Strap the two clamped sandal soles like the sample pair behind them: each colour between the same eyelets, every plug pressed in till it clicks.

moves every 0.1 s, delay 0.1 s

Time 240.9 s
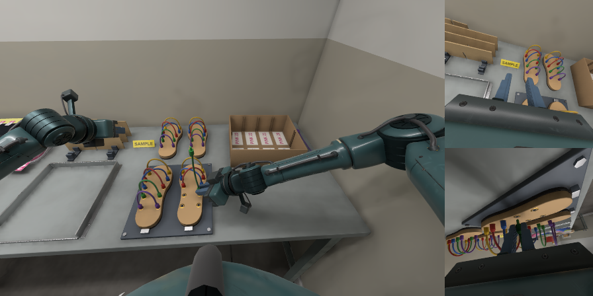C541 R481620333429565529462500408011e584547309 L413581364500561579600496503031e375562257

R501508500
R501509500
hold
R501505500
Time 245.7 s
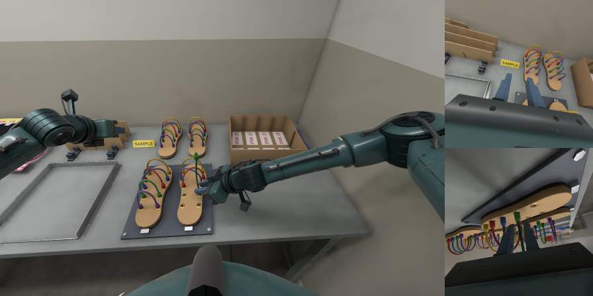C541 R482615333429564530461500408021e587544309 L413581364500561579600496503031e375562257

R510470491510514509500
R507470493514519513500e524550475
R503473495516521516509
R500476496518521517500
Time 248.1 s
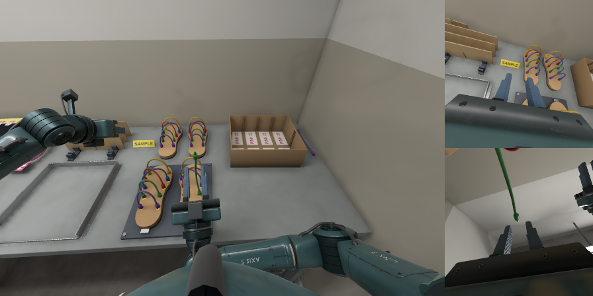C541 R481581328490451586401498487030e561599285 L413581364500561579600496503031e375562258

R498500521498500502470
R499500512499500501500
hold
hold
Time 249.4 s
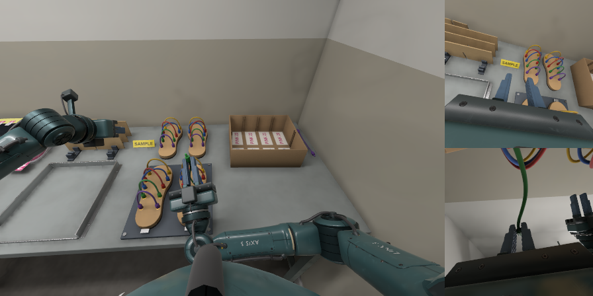C541 R475583334477465591405530487012e562596289 L413581364500561579600496503031e375562258

R480509496495504459500e489492509
R481510496497505459500e484492509
R483512496499505459500e480492509
R484513496500505459500e478491508
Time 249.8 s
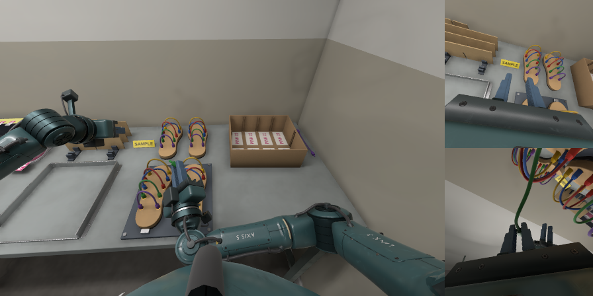C541 R467587333469488594439578489012e558592293 L413581364500561579600496503031e375562258

R486514495502504459500e477490507
R487515494503503460500e478490506
R489517494504501460500e480490506
R492518494504500459500e483489506
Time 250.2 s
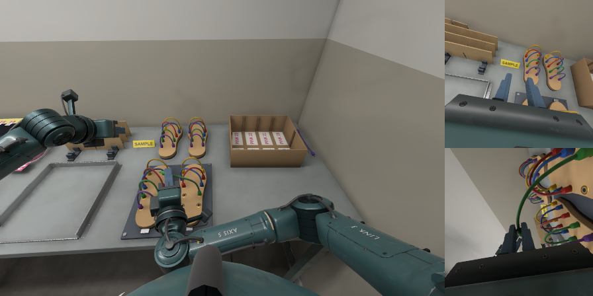C541 R460595330473505596503600495012e546587296 L413581364500561579600496503031e375562257

R495518494504498459500e487488507
R496518493504495460500e490488507
R500518492503493460500e494487508
R503519491501492460500e496486509
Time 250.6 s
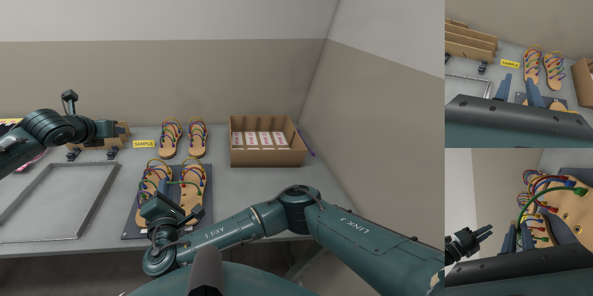C541 R458603327474515595560580504012e541581299 L413581364500561579600496503031e375562257

R506519491498491460500
R510518491496490461500
R513516492494491464500
R514514492493492467500
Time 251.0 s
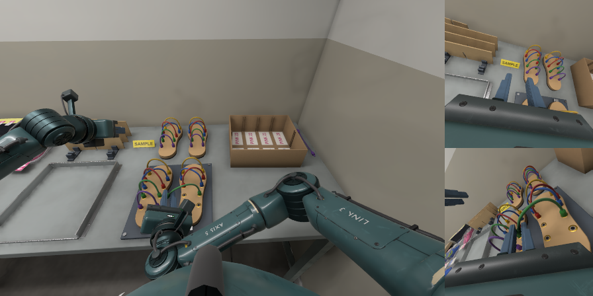C541 R460610324474531592591539513012e541577303 L413581364500561579600496503031e375562257

R512510493493494474500
R510507496494497483500
R505503498496499491500
hold
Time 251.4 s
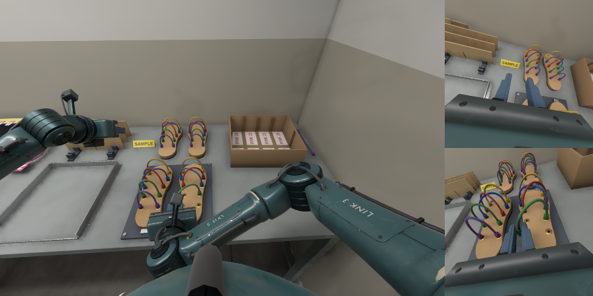C541 R466615321482549585598501520012e542572305 L413581364500561579600496503031e375562257

R500500500
hold
hold
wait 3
R501500512
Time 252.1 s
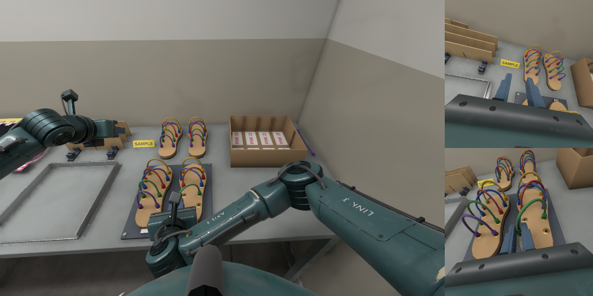C541 R466615321483550585598500520012e542572305 L413581364500561579600496503031e375562257

R502501525
R503503530
R503505529
R502506519
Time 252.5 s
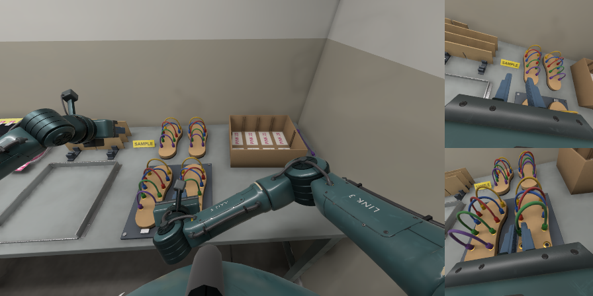C541 R467616332483550585598500520012e546570307 L413581364500561579600496503031e375562257

R501507508
R500508503e499500500
R499508502
R500509500
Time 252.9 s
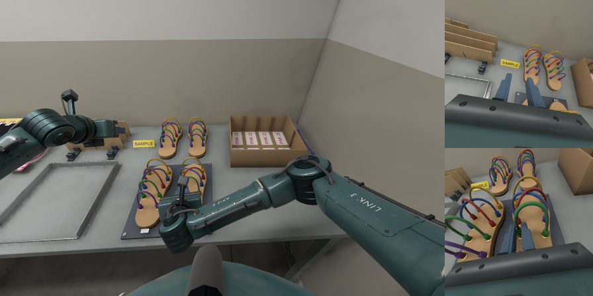C541 R467619335483550585598500520012e546570307 L413581364500561579600496503031e375562258

R501511499
R501510499
hold
hold
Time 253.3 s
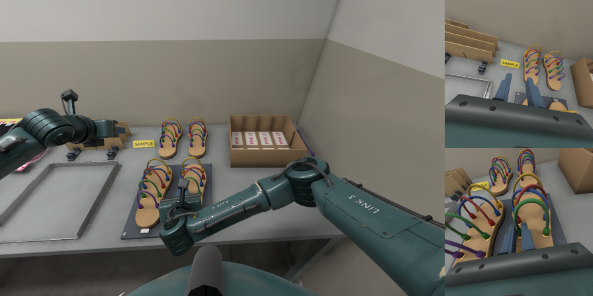C541 R467620335483548586598500520012e545571307 L413581364500561579600496503031e375562258

R501504500
R500501500498499499510
R500500500498500499507
R500499500499500500500
hold
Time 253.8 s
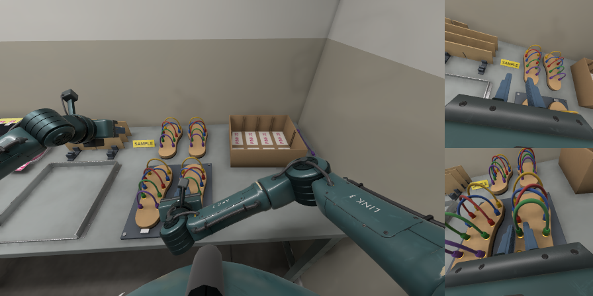C541 R467620335483550585598500520019e545570307 L413581364500561579600496503031e375562257

R500499500
R500494499
R500489499
R500490499
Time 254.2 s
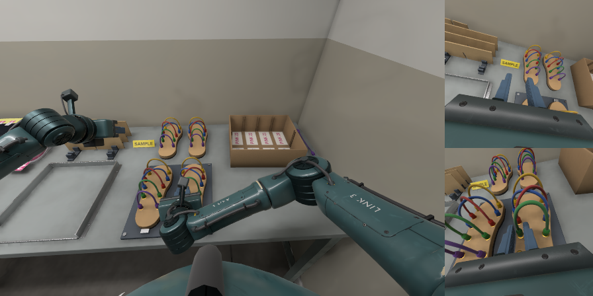C541 R467619335483550585598500520019e546570307 L413581364500561579600496503031e375562257

R500493499
hold
hold
R500500500500500500482
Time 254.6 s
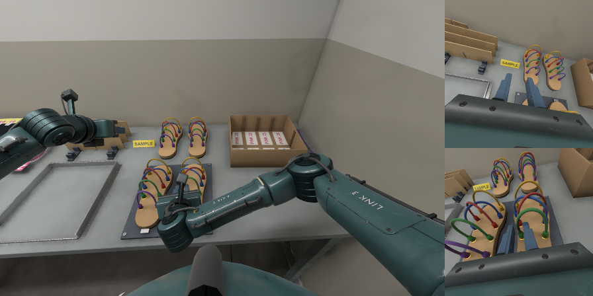C541 R467616334483550585598500520019e546568308 L413581364500561579600496503031e375562257

hold
hold
hold
hold
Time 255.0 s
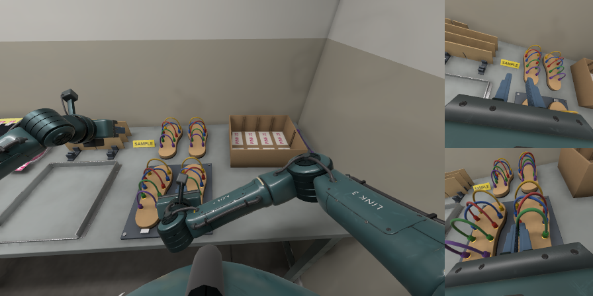C541 R467616334482550585598500520005e546568308 L413581364500561579600496503031e375562257

hold
R500502500
R501510501499500500500
R501519501498500499500
R502521500
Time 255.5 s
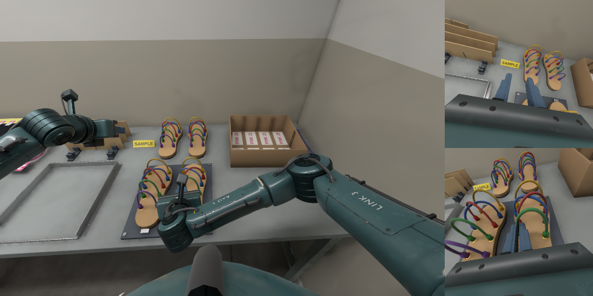C541 R467617335482549585598501520005e546569308 L413581364500561579600496503031e375562258

R503523500495500498500
R499501502499500500500
hold
hold
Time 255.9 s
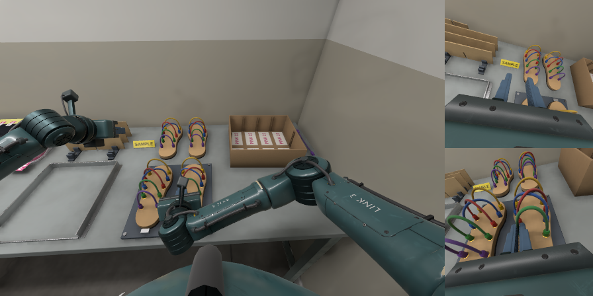C541 R467617335482548586598500520005e545570308 L413581364500561579600496503031e374562258

hold
hold
R500501503499500500500
R501504502499500499500
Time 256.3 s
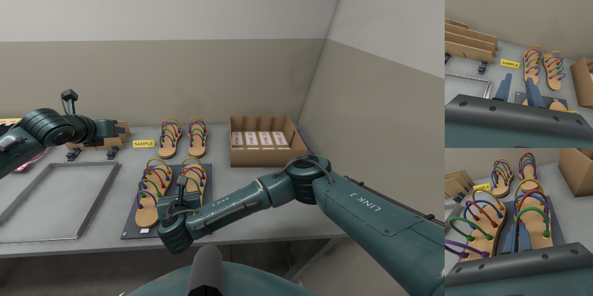C541 R467617335482549585598500520005e546569307 L413581364500561579600496503031e375562258

R501510502498500499500
R501516501497500499500
R501516500
R501516499
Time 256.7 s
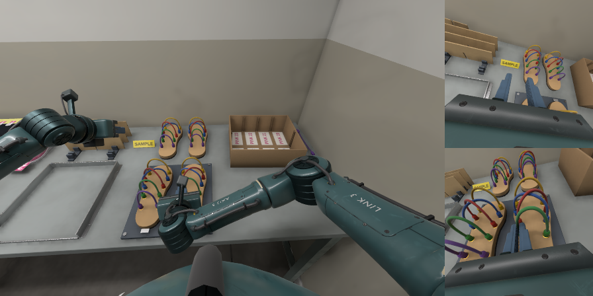C541 R466618335482549585598500520005e545570308 L413581365500561579600496503031e374562258

R502516499
R503514499
R502507501497500499500
R500499503498500499500
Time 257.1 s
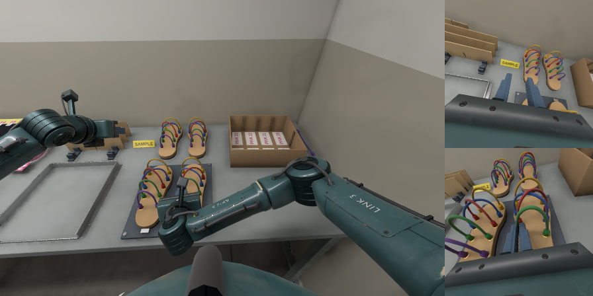C541 R467618335482548586598500520005e545570307 L413581365500561579600496503031e375562258

R500497503
R500499503
hold
hold
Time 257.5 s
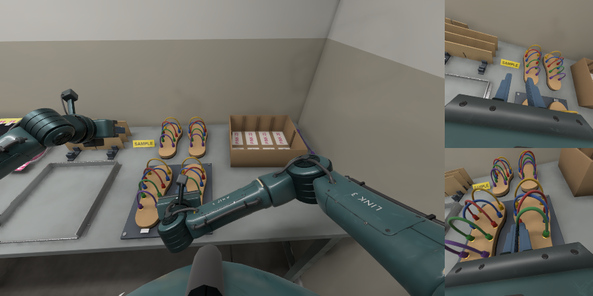C541 R467617335482550585598500520005e546569308 L413581364500561579600496503031e375562258

R500500502501500500511
hold
hold
L500500500
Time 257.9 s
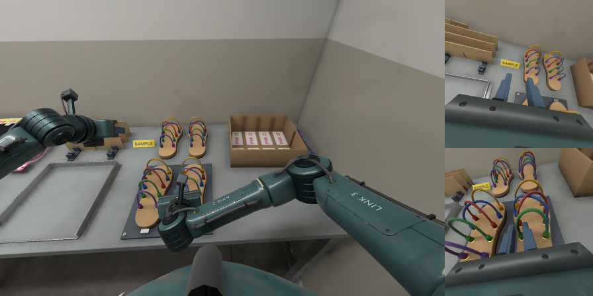C541 R467617335483550585598500520016e546569307 L413581364500561579600496503031e375562257

R500499498500500500505
R502494489
R506486480500501501500
R516476478501503506500
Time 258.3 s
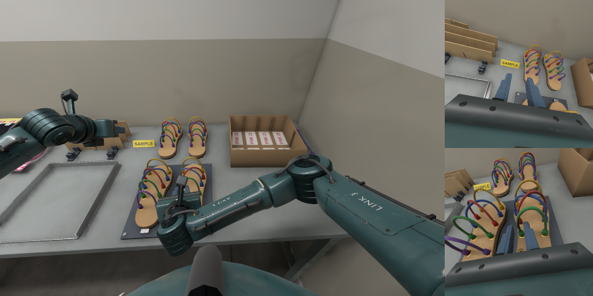C541 R468615332482550585598500520021e546569307 L413581364500561579600496503031e375562257

R528470483501507513500
R539472498502512523500
R545478511504517532500
R546483518506519537500
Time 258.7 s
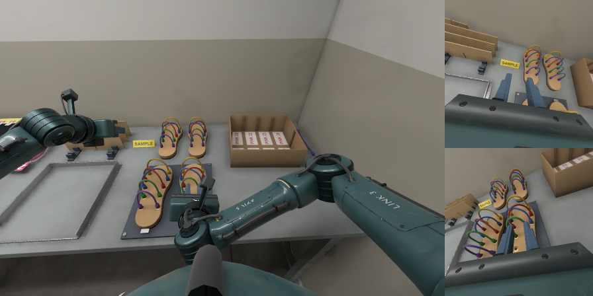C541 R484602328482541589595532504021e562571307 L413581364500561579600496503031e375562258

R544486519507519538500e545511487
R543488520507519537500
R542490520507519536500
R541492520507519536500
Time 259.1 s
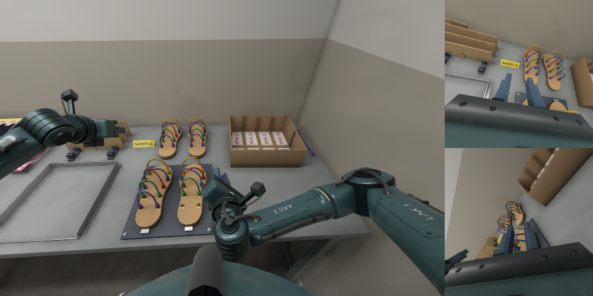C541 R503597337491524597560578486021e580576301 L413581364500561579600496503031e375562257

R540493520507519537500
R540494521508519536500e519510484
R539495521508519536500e514508486
R538496521508520536500e510509487
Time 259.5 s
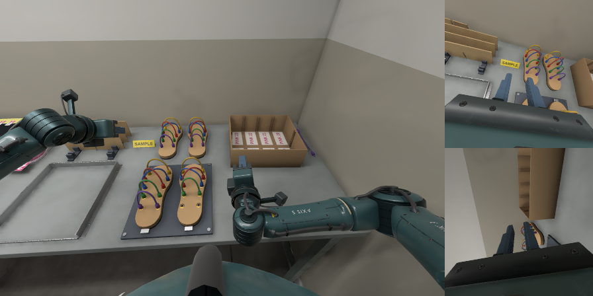C541 R520594346510513599505599486021e589581293 L413581364500561579600496503031e375562257

R538497521508520536500
R537497520507520536500
R537498520507520535500
R537500521507521535500e501507493
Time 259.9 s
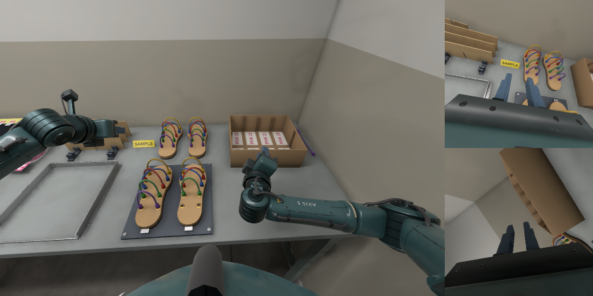C541 R537593356533514593451587504021e591585288 L413581364500561579600496503031e375562258

R537500521507521536500e500505495
R536501521507520536500e499505496
R535502522507520535500e498505496
R535503522506520535500e497505497
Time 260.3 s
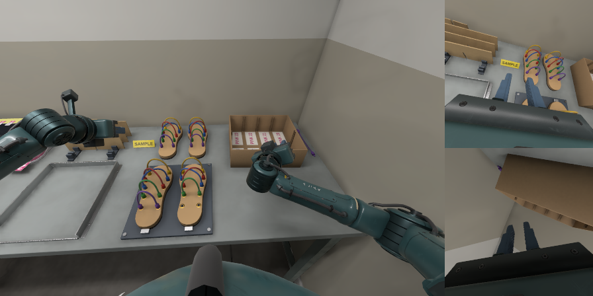C541 R553593366550529582419548533021e591588286 L413581364500561579600496503031e375562257

R535504522506520536500e497504498
R535505522506519536500
R535505522506519536500
R535507522506519536500
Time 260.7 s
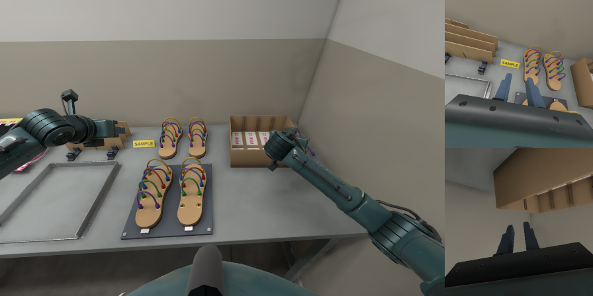C541 R569595376551551570420497560021e589589285 L413581364500561579600496503031e375562257

R534509523507519536500
R535511524507519536500e497499503
R535513525507518536500e498497504
R535515526507517536500
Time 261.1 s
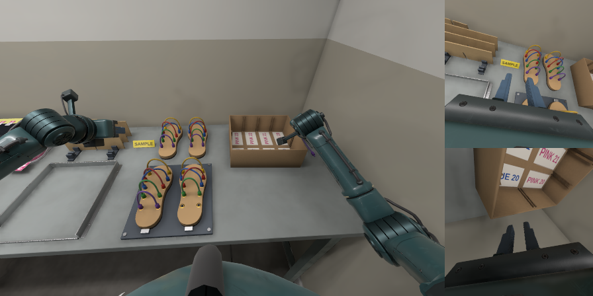C541 R584600386536569563455454577021e588589286 L413581364500561579600496503031e375562257

R535520526507517536500
R533527526507516532500
R529532525507513526500
R519531519504507515500
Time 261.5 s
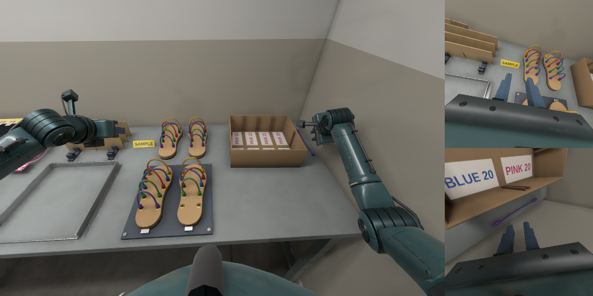C541 R599612398515576564502435576021e585587290 L413581364500561579600496503031e375562257

R510525512502502505500
R504513505
R501503501
R500500500
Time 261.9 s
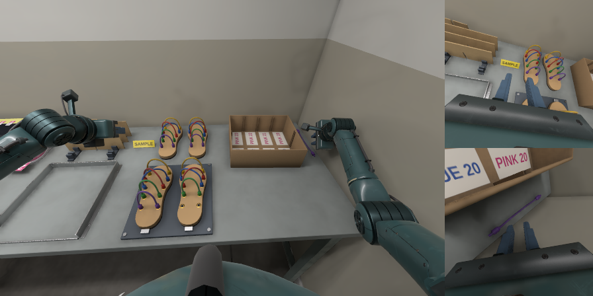C541 R601618401512575565507434575021e584586292 L413581364500561579600496503031e375562257

hold
hold
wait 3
R499507504
R499515507
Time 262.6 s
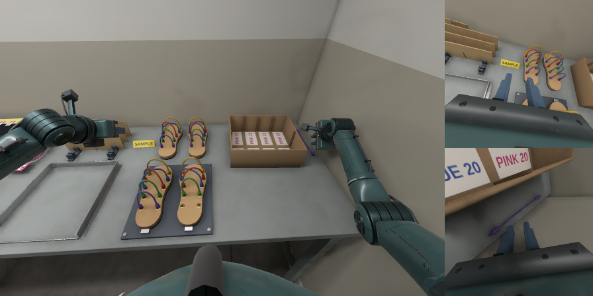C541 R602619401513575565506434575021e584586292 L413581364500561579600496503031e375562257

R499520506
R499520504
R500516501
R500511500
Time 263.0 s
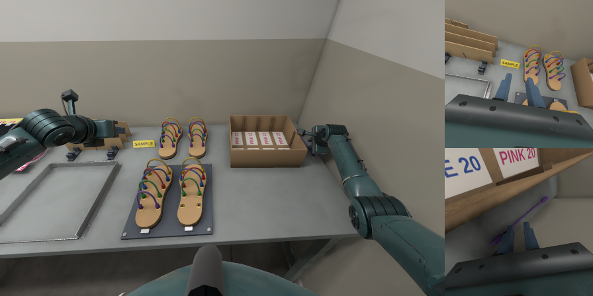C541 R601627404513575565506434575021e581585294 L413581364500561579600496503031e375562257

R500506499
R500505499
hold
hold
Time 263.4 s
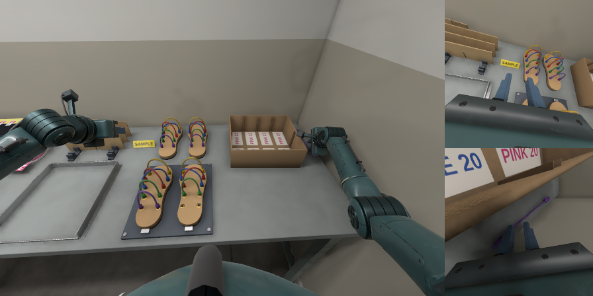C541 R601628404513575565506434575021e581585294 L413581364500561579600496503031e375562258

R501504489
R502503478
R503503470499500500503e514522471
R503503467
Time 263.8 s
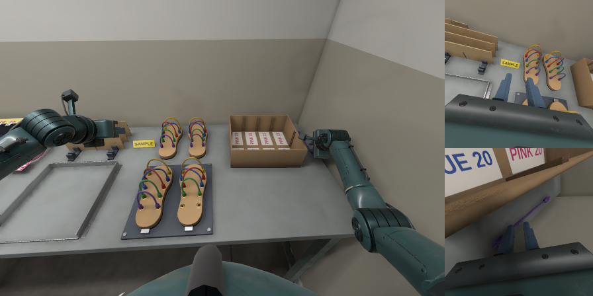C541 R602628396513574566506433574023e585591286 L413582364500561579600496503031e375562258

R502504467
R503504467
R503504467
R503504467
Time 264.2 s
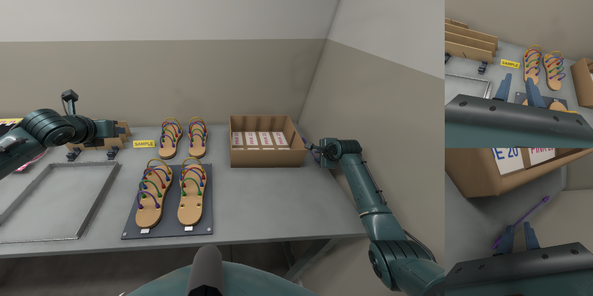C541 R603628382513574566506433574023e589599273 L413581364500561579600496503031e375562258

R502504470
R502503475498501500500
R502497485
R501490494e507498497
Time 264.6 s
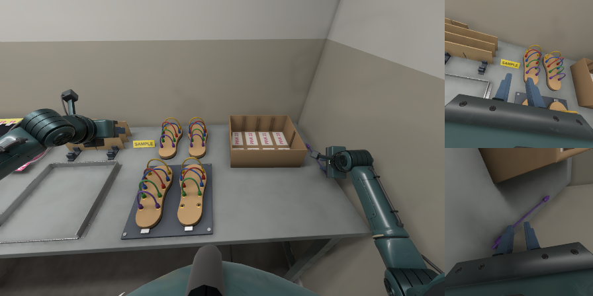C541 R603627373513575565506434575023e592601265 L413581364500561579600496503031e375562258

R500483499
R500481500
R500487500
hold
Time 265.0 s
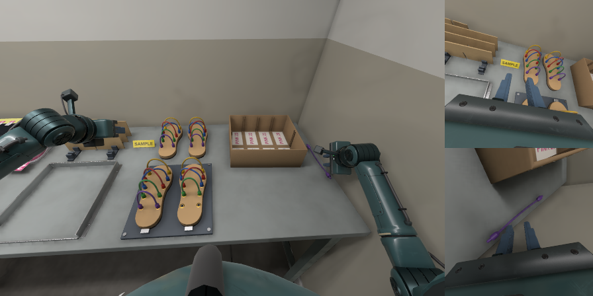C541 R603620372513575564506435575023e594600265 L413581364500561579600496503031e375562258

hold
hold
R497491501499501497500
R492480503498502494500
R489468508495506491500
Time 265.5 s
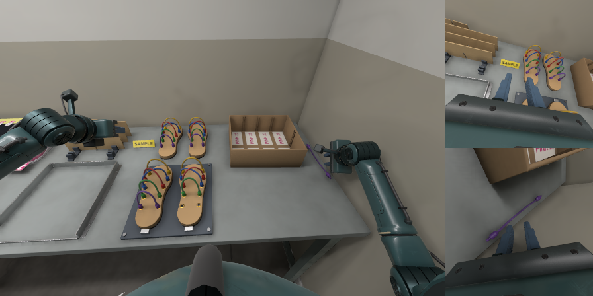C541 R603619372515576564506435576023e594600266 L413581364500561579600496503031e375562258

R489462513492512491500
R492461519492519494500
R495466521493522497500
R499474518495519500500
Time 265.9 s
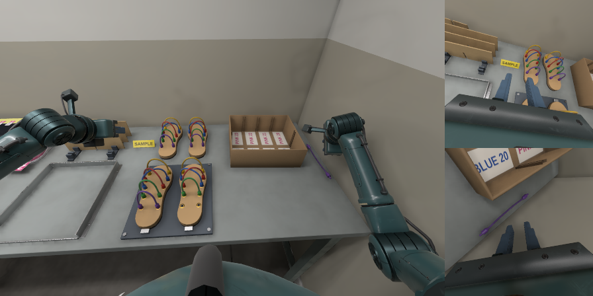C541 R599602379537579549516443580023e585590288 L413581364500561579600496503031e375562258

R501484513498514501500
R501493507499507500500
R500498503500502500500
hold
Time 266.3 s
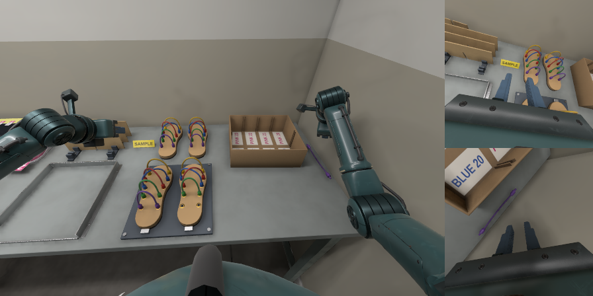C541 R599595384544581539530446578023e580584295 L413581364500561579600496503031e375562258

R500501500
hold
hold
hold
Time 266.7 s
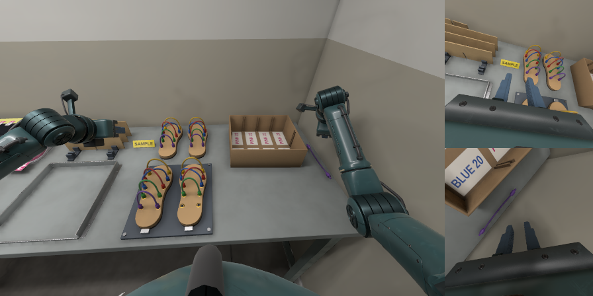C541 R599596384544581539530445578023e580584295 L413581364500561579600496503031e375562258

R501501500
hold
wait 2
B499502500
B498506500
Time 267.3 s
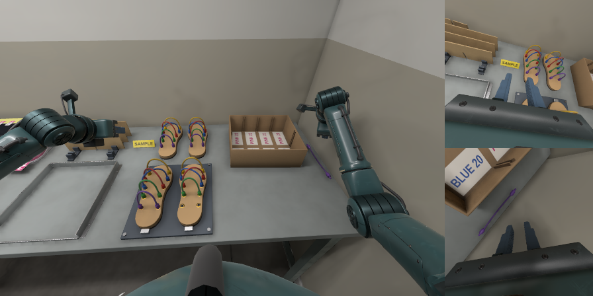C541 R599596384544581539530445578023e580584295 L413581364500561579600496503031e375562257

B495513500
B492519500
B490525500
B489529500
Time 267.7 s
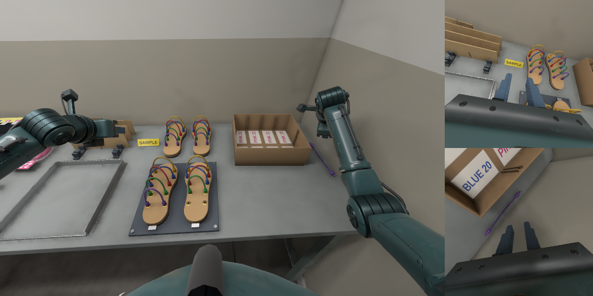C541 R599596384544581539530445578023e580584295 L413581364500561579600496503031e375562258

B487532500
B487533500
B487533500
B487532500
